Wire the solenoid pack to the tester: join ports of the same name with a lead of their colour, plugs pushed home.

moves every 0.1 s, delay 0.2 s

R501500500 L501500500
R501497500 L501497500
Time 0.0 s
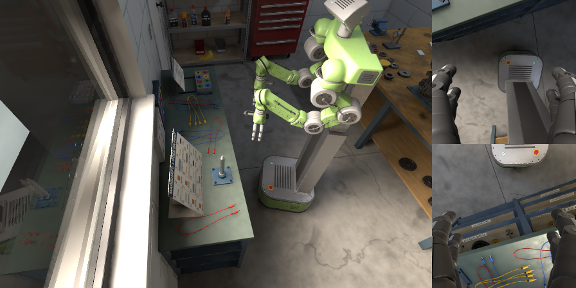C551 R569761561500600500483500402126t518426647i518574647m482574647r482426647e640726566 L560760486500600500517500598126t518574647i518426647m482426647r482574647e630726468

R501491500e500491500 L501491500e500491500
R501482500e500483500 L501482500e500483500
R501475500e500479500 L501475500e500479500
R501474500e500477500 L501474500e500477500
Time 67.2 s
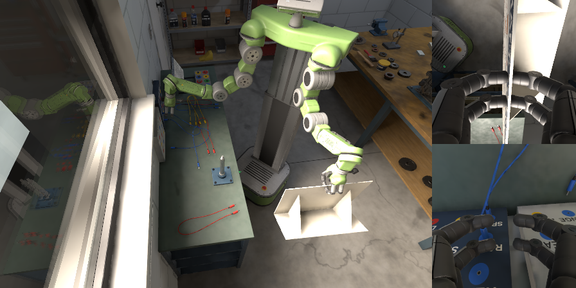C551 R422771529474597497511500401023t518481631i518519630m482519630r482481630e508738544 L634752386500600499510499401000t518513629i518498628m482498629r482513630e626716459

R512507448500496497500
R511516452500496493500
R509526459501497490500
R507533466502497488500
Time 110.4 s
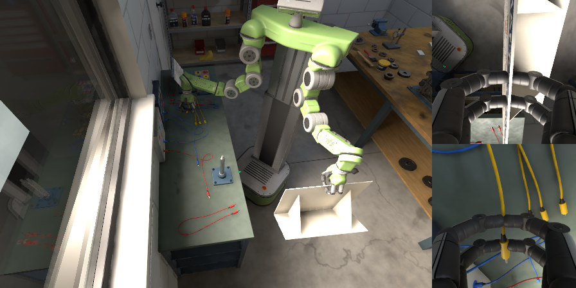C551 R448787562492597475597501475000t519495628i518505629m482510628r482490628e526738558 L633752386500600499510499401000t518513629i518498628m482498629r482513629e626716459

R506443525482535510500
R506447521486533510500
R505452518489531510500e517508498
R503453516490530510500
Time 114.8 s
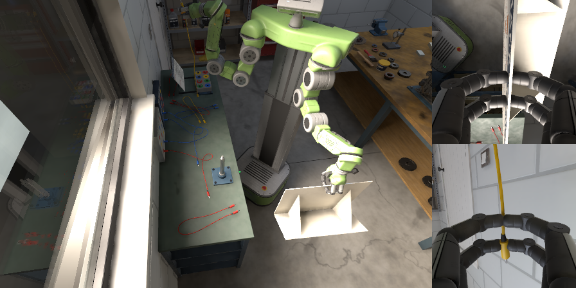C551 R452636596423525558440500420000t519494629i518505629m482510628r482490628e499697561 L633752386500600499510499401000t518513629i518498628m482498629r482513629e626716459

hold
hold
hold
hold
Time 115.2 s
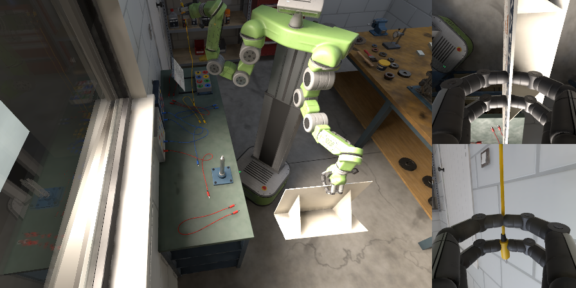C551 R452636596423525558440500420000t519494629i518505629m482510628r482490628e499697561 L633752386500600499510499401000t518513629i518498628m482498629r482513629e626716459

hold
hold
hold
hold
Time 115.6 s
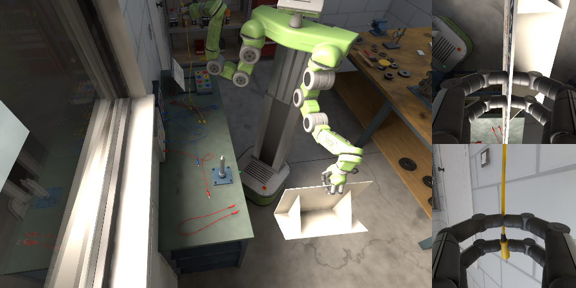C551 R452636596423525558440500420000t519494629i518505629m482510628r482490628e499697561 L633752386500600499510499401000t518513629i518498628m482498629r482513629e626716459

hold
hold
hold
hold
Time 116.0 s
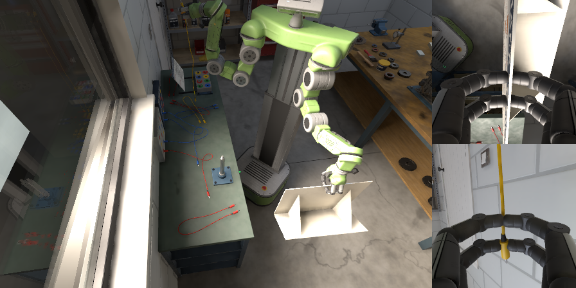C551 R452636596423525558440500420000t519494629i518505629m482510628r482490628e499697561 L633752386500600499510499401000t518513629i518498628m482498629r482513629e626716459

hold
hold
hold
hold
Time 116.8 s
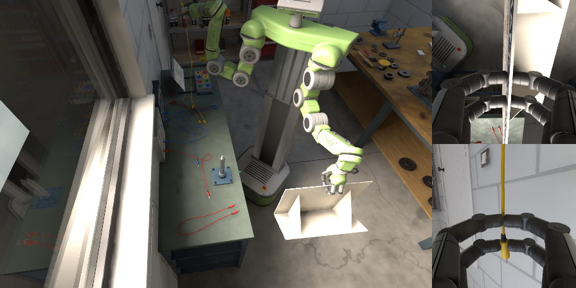C551 R452636596423525558440500420000t519494629i518505629m482510628r482490628e499697561 L633752386500600499510499401000t518513629i518498628m482498629r482513629e626716459

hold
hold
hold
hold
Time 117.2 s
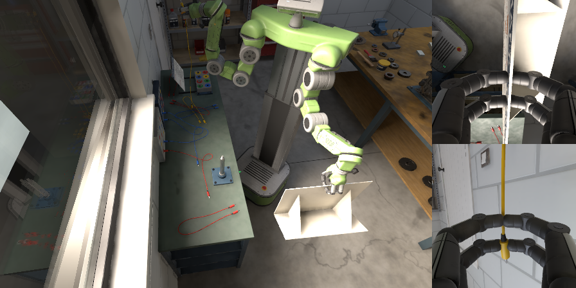C551 R452636596423525558440500420000t519494629i518505629m482510628r482490628e499697561 L633752386500600499510499401000t518513629i518498628m482498629r482513629e626716459

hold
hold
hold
R503500498
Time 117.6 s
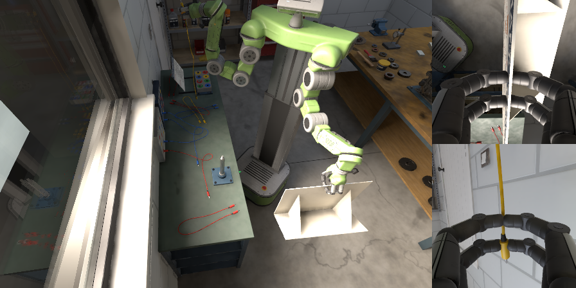C551 R452636596423525558440500420000t519494629i518505629m482510628r482490628e499697561 L633752386500600499510499401000t518513629i518498628m482498629r482513629e626716459

R505500493
R509500485e500500483
R512501478e500500475
R515501469e500500464
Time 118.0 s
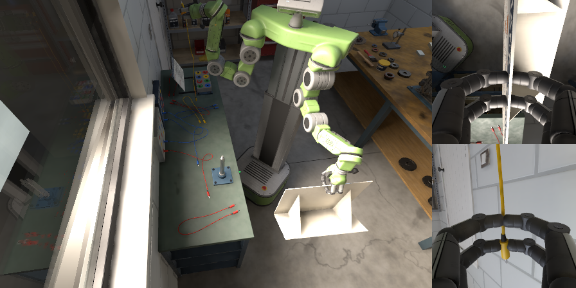C551 R454636593423525558440500420000t519494629i518505629m482510628r482490628e499697557 L633752386500600499510499401000t518513629i518498628m482498629r482513629e626716459

R519502462e504499453
R523502455e508499439
R526503449
R528503445499500499500
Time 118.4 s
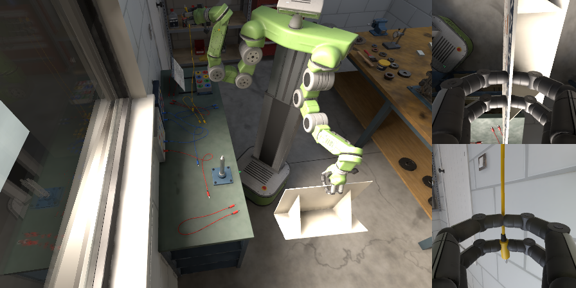C551 R461637578422525558440500420000t519494629i518505629m482510628r482490628e500697539 L633752386500600499510499401000t518513629i518498628m482498629r482513629e626716459

R529503443
R529503443
R529503443
R528503444
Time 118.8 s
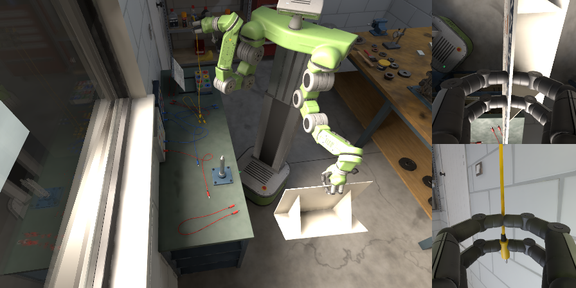C551 R473639554422526557441500420000t519494629i518505629m482510628r482490628e517699512 L633752386500600499510499401000t518513629i518498628m482498629r482513629e626716459

R527503444
R527504443499501500500
R527504443
R525504446
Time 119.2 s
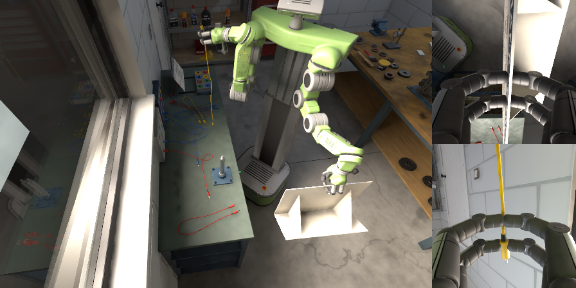C551 R485640530422526558440500420000t519494629i518505629m482510628r482490628e535700500 L634752386500600499510499401000t518513629i518498628m482498629r482513629e626716459

R523505451
R519507458
R516509466
R511512474
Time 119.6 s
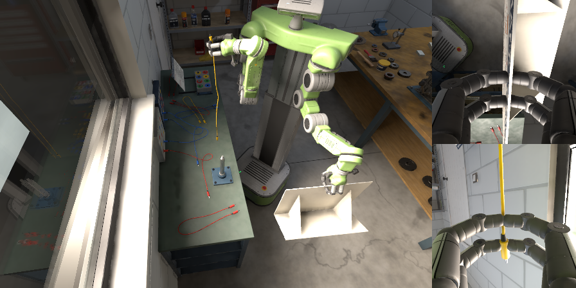C551 R495642509423526558440500420000t519494629i518505629m482510628r482490628e544700493 L634752386500600499510499401000t518513629i518498628m482498629r482513629e626716459

R508513482
R505515490
R502517496
R500520501
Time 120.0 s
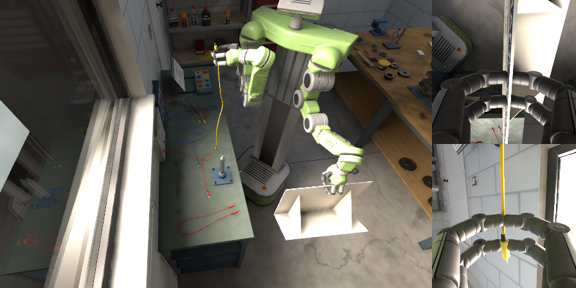C551 R499648500423526558440500420000t519494629i518505629m482510628r482490628e547703492 L634752386500600499510499401000t518513629i518498628m482498629r482513629e626716459

R498521504
R495524507
R493527509
R491530512
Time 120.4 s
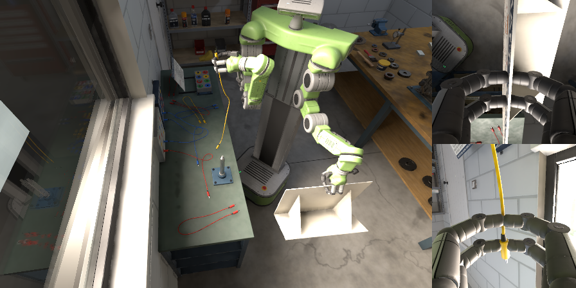C551 R498657500423526558440500420000t519494629i518505629m482510628r482490628e547711495 L634752386500600499510499401000t518513629i518498628m482498629r482513629e626716459

R489533514
R486537518499499498500
R482540521e492528536
R479543525498497497500e492527542
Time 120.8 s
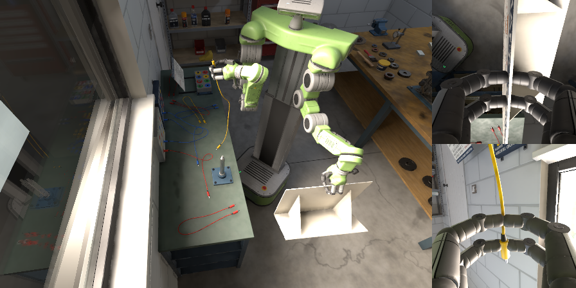C551 R494670505422526557440500420000t519494629i518505629m482510628r482490628e544722504 L634752386500600499510499401000t518513629i518498628m482498629r482513629e626716459

R477544528497495496500
R475544531496493494500
R473544532495492493500
R472545533495491491500
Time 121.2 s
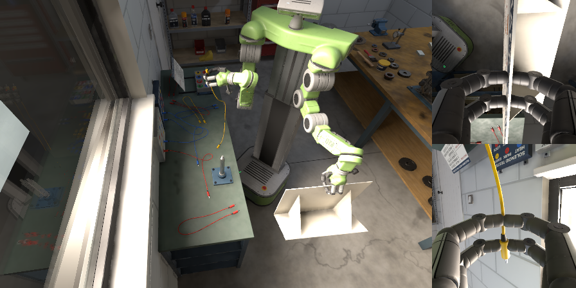C551 R485689515420532551446500416000t519494629i518505629m482510628r482490628e542734523 L633752386500600499510499401000t518513629i518498628m482498629r482513629e626716459

R471546534495490490500
R472547534494489490500
R472549533495489490500
R473550532496489489500e522515541
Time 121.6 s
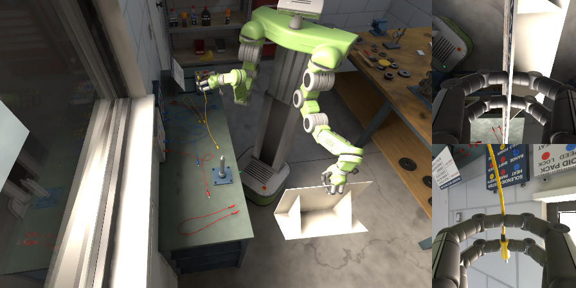C551 R473708528419546538458500409000t519494629i518505629m482510628r482490628e542744543 L634752386500600499510499401000t518513629i518498628m482498629r482513629e626716459

R474551531496489489500e533506535
R475553529496489489500e540500525
R476554527496489490500e535500509
R475554526496489488500
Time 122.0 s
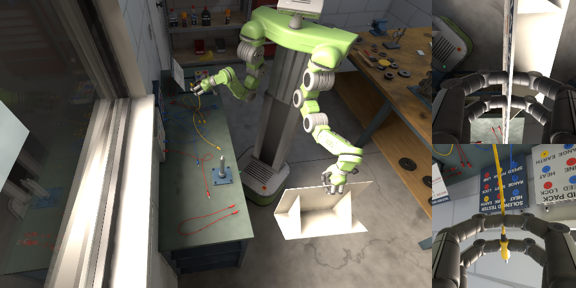C551 R461733542424561521474501404000t519494629i518505629m482510628r482490628e554748557 L633752386500600499510499401000t518513629i518498628m482498629r482513629e626716459

R473554525496489487500
R470553525497490485500
R468552525498490482500
R467551525498490480500
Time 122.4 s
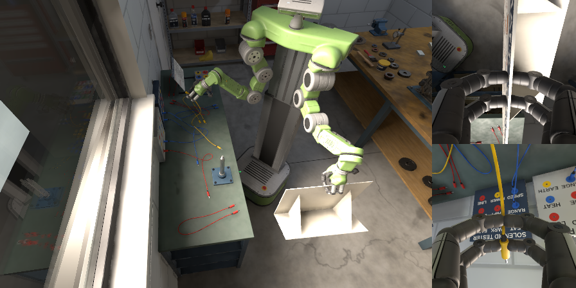C551 R452753550434574509486500401000t519494629i518505629m482510628r482490628e557750553 L634752386500600499510499401000t518513629i518498628m482498629r482513629e626716458

R466549525499490478500
R466549524499490476500
R466547522500491476500
R468545519501492478500
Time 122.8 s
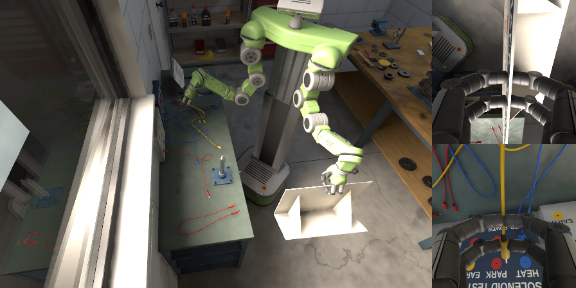C551 R439774559459591500501500400000t519494629i518505629m482510628r482490628e535749553 L633752386500600499510499401000t518513629i518498628m482498629r482513629e626716458

R471541516502493481500
R476535513502495484500
R480530510502496488500
R485524507502497492500
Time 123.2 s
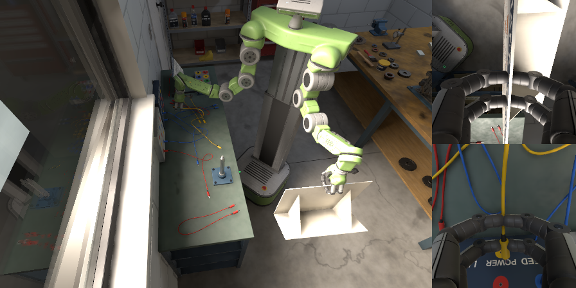C551 R428792565487599498511499401000t519494629i518505629m482510628r482490628e512743557 L633752386500600499510499401000t518513629i518498628m482498629r482513629e626716459

R490517504501498495500
R494511502501499498500
R497506501
hold
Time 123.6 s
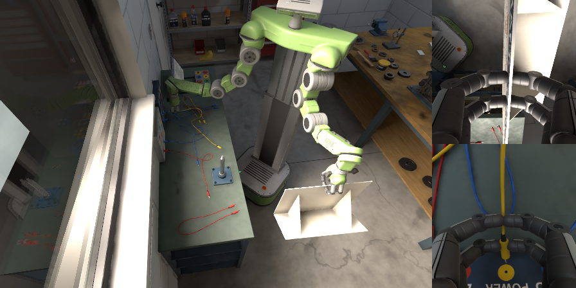C551 R423800567497600499514499401000t519494629i518505629m482510628r482490628e502739558 L633752386500600499510499401000t518513629i518498628m482498629r482513629e626716459

hold
hold
hold
hold
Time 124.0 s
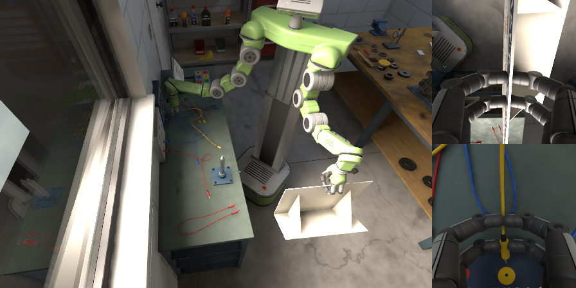C551 R423801567496600499514500401000t519494629i518505629m482510628r482490628e502739558 L633752386500600499510499401000t518513629i518498628m482498629r482513629e626716459

R500499500
hold
hold
R501499500
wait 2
R496500499500502501500
R492501498499504501500
R489501498499504500500
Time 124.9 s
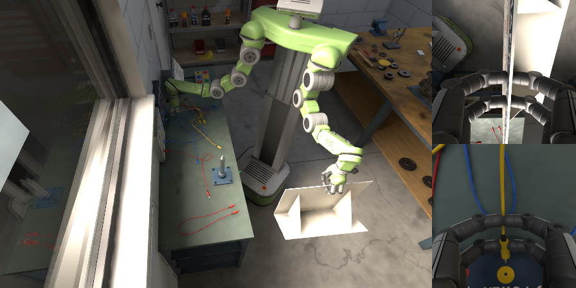C551 R422801567496600500513500401000t519494629i518505629m482510628r482490628e502739558 L633752386500600499510499401000t518513629i518498628m482498629r482513629e626716459

R490501498500504500500
R491500498
R493500499
R494499500
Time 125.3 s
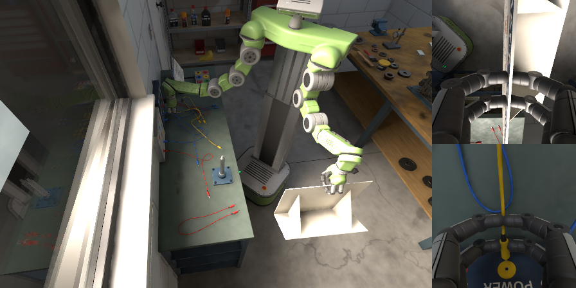C551 R418802566496600500508500400000t519494629i518505629m482510628r482490628e497737557 L633752386500600499510499401000t518513629i518498628m482498629r482513629e626716459

R495498500
R495497500
R494496500
R495497499
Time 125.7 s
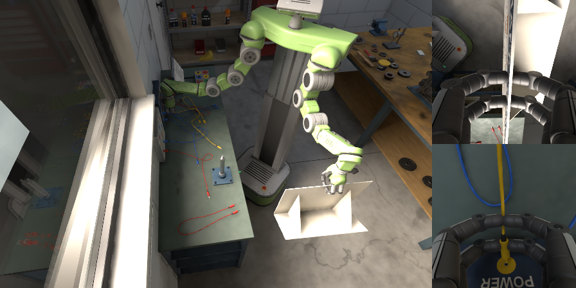C551 R415801566495600500508500400000t519494629i518505629m482510628r482490628e495735558 L633752386500600499510499401000t518513629i518498628m482498629r482513629e626716459

R494497499
R494497499
R493497499499500501500
R492496499
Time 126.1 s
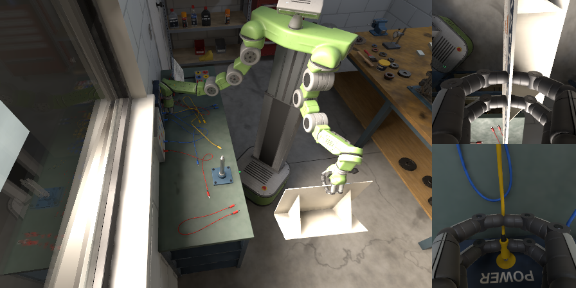C551 R413801565496600500507500400000t519494629i518505629m482510628r482489628e492734558 L633752386500600499510499401000t518513629i518498628m482498629r482513629e626716459

R491496500500500501500
R490497499
R488496499
hold
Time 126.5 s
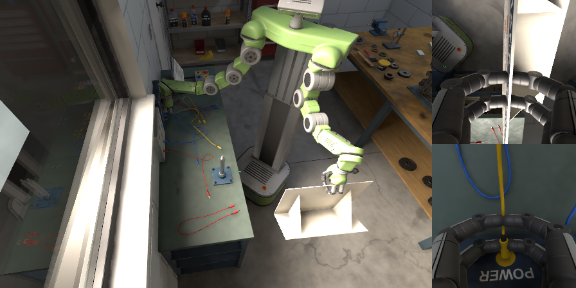C551 R412801565496600499507499400000t519494629i518505629m482510628r482489628e491732558 L634752386500600499510499401000t518513629i518498628m482498629r482513629e626716458

hold
hold
R493497500
R498497501
R502498501
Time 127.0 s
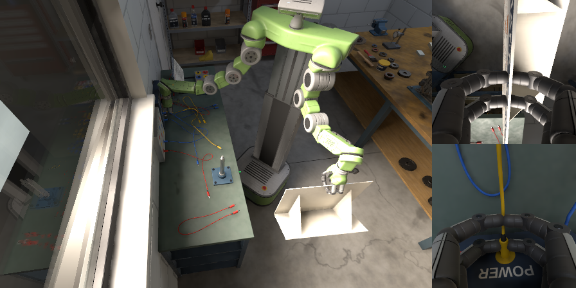C551 R412801565496600499507499400000t519494629i518505629m482510628r482489628e490732558 L634752386500600499510499401000t518513629i518498628m482498629r482513629e626716458

R503498501m500471477
hold
hold
hold
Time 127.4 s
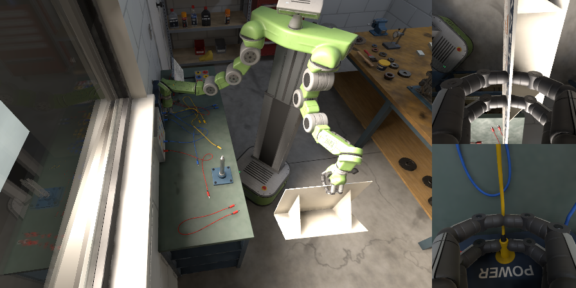C551 R412801565495600499507499400000t519494629i518505629m482510629r482489628e492733558 L633752386500600499510499401000t518513629i518498628m482498629r482513629e626716459

hold
Rm500472477
Rt499513489i500478482m500479484r500522484
Rt499499497i500497495m500494496r500506496
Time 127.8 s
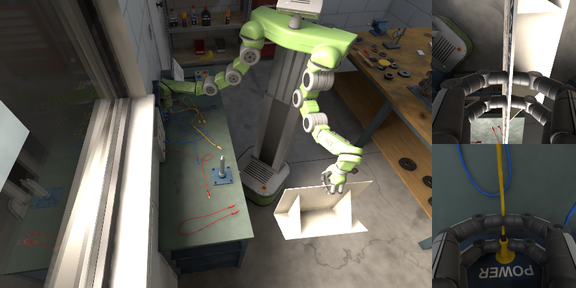C551 R412801565496600499507499400000t519494629i518505629m482510629r482489629e491733558 L633752386500600499510499401000t518513629i518498628m482498629r482513629e626716459

Rt500488501i500512500m500507501r500493501
Rt500487502i500514501m500509502r500491502
Rt500488502i500515502m500509501r500491501
Rt500496501i500507502m500505501r500495501
Ri500501500m500501500r500499500
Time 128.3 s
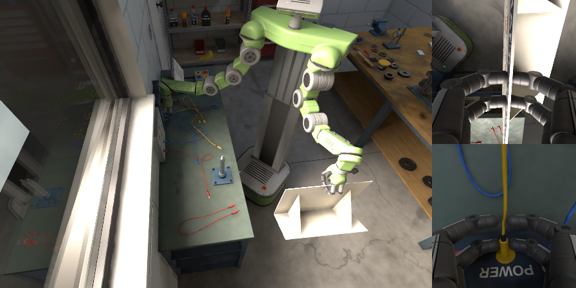C551 R412800565495600499507499400018t519482630i518516630m482517630r482483630e492733558 L633752386500600499510499401000t518513629i518498628m482498629r482513629e626716459

Rt500501500i500499500
Rr500501500
hold
R502497501t500501500 Lr500483489
R504493501
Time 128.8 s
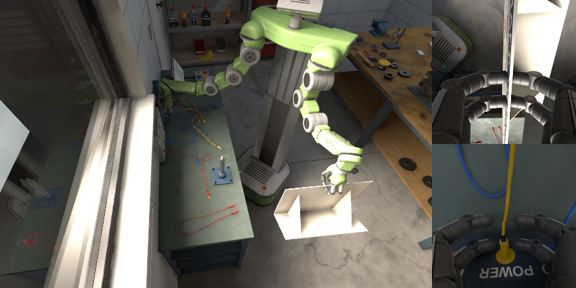C551 R412800565495600499507499400024t519480631i518520630m482520630r482480630e492733558 L633752386500600499510499401000t518513629i518498628m482498629r482513629e626716459

R510487502500499500500
R518482502500498500500
R529478504500496500500
R539476503500494500500
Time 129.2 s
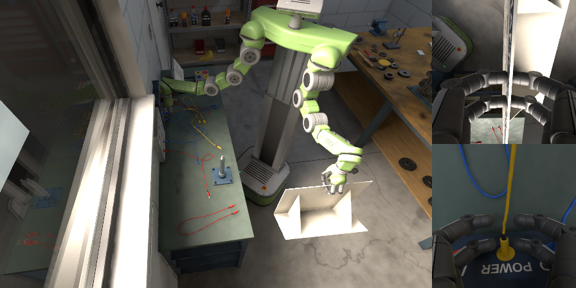C551 R415797565495600499508500400023t519481631i518520630m482520630r482481630e496735558 L633752386500600499510499401000t518513629i518498628m482498629r482513629e626716459

R547477498500489499500
R552481490500484499500
R552487478500477498500
R550493467500471498500
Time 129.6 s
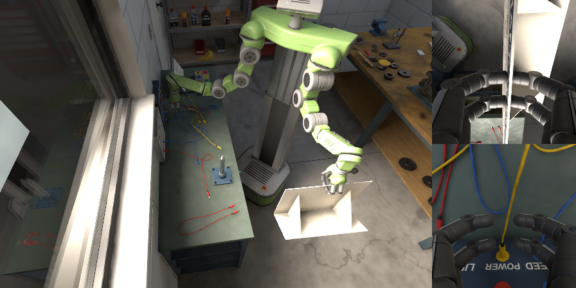C551 R431788565494600499520500402023t519481631i518520630m482520630r482481630e512741556 L633752386500600499510499401000t518513629i518498628m482498629r482513629e626716459

R547497459500465498500
R545500454501462498500
R545501452501462498500
R545501451500462498500
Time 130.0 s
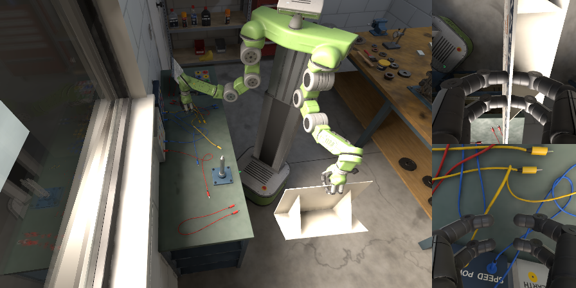C551 R451785551496600498558500419023t519481631i518520630m482520630r482481630e529743551 L633752386500600499510499401000t518513629i518498628m482498629r482513629e626716459

R545500452500461499500
R545500452500461499500
R546501451500461499500
R545501451500461499500
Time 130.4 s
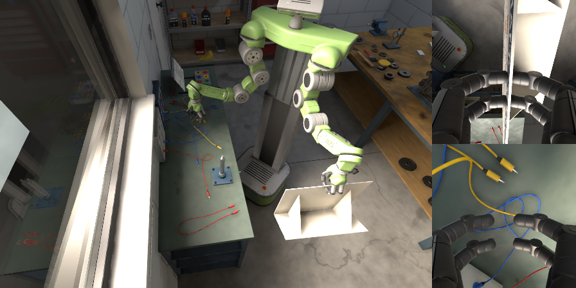C551 R469785531498600498592501460023t519481631i518520630m482520630r482481630e543743551 L633752386500600499510499401000t518513629i518498628m482498629r482513629e626716459

R545501451500461499500
R545501452500462499500
R543503454500463499500
R539506458500464499500
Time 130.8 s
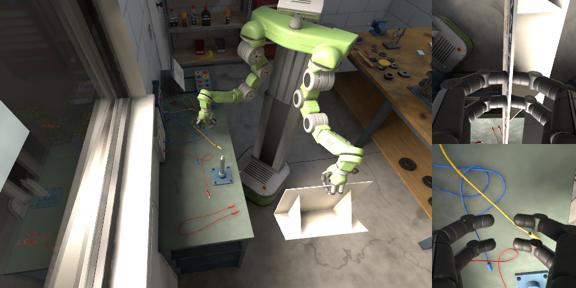C551 R487785511500600500599501514023t519481631i518520630m482520630r482481630e549742554 L634752386500600499510499401000t518513629i518498628m482498629r482513629e626716459

R532511466499468499500
R524513475499474499500
R515513485499483499500
R507511493499490500500
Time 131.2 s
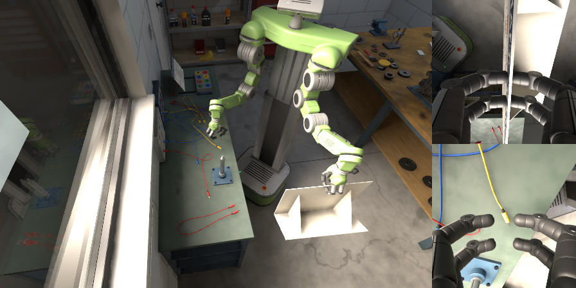C551 R502788495500600500582500557023t519481631i518520630m482520630r482481630e548742554 L634752386500600499510499401000t518513629i518498628m482498629r482513629e626716459

R503507499499495500500
hold
hold
hold
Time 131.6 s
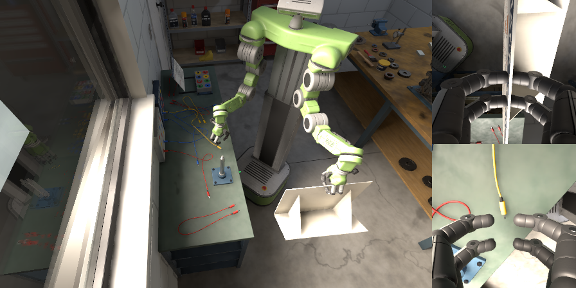C551 R505792492500600500574500568023t519481631i518520630m482520630r482481630e548743554 L633752386500600499510499401000t518513629i518498628m482498629r482513629e626716459

hold
hold
R499500501
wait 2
R500499502
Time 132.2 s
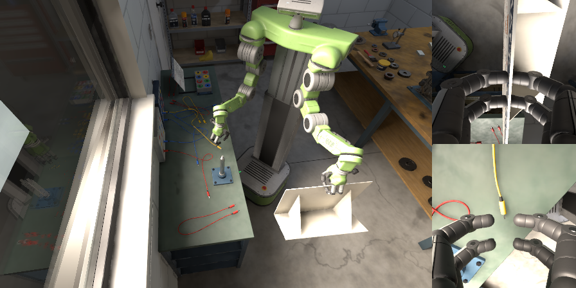C551 R505792492500600500574500568023t519481631i518520630m482520630r482481630e548743554 L634752386500600499510499401000t518513629i518498628m482498629r482513629e626716459

hold
R499500502
R497505503500498500500
R495512505500496500500
R491522509500494500500
R488530512500491500500
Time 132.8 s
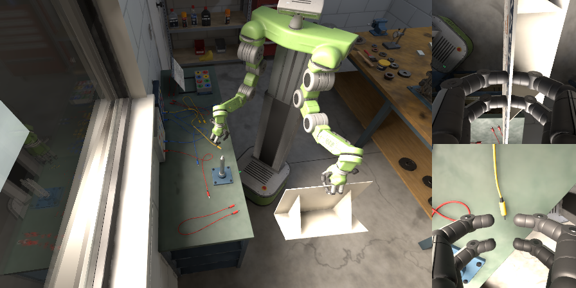C551 R504793492500600500572500569023t519481631i518520630m482520630r482481630e549744554 L634752386500600499510499401000t518513629i518498628m482498629r482513629e626716459

R489532511500492500500
R491529508500494501500
R495524505500496501500
R498518503
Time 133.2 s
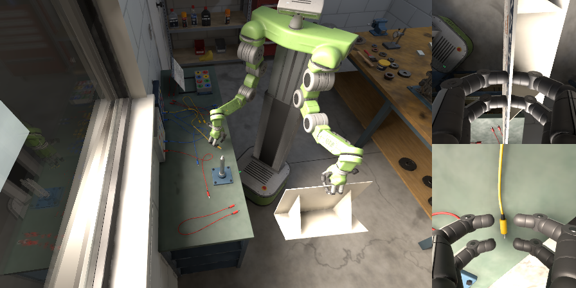C551 R500805496501600500565499576023t519481631i518520630m482520630r482481630e549747555 L633752386500600499510499401000t518513629i518498628m482498629r482513629e626716459

R500513502
R500509501
R500506501
R500503501
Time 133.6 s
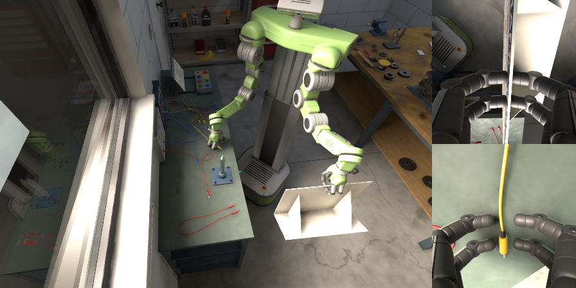C551 R499812497500600501563500578023t519481631i518520630m482520630r482481630e549748555 L633752386500600499510499401000t518513629i518498628m482498629r482513629e626716459

hold
hold
Rt500502500i500498500m500498500r500502500
Rt500504500i500495500m500496500r500504500
